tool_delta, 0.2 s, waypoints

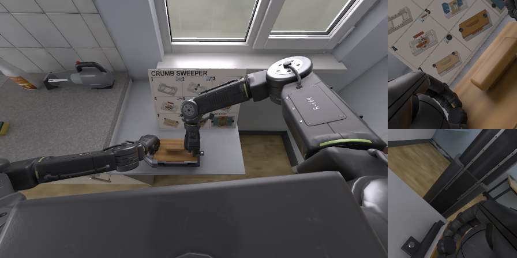R 9 577 207, 1 100 1, 1 1 -100, 22, tips 12 20 105, 20 54 106, 5 54 106, -8 34 55, -18 32 50. L -172 577 209, 0 100 0, -21 0 -98, 21, tips 13 -21 105, 21 -54 106, 6 -55 106, -8 -34 55, -18 -33 50. Base. Head -5 62. Camera 651, 0 88 47, 100 0 0

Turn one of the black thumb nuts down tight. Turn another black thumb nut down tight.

R501501501499500561495t501506499i500498498m500498499r500500499l500500500 L500501501500500546484t501486496i498504498m500505498r500500498l500500499 B500500500
